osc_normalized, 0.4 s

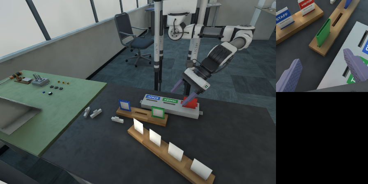R 742 43 136, 33 -59 -74, -80 -59 11, 75. Base. Camera 1205 16 523, -74 -27 -62, -27 96 -9

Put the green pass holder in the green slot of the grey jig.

[0.098, -0.175, 0.046, 0.123, 0.105, 0.412, -0.36, 0.000, 0.000, 0.000]
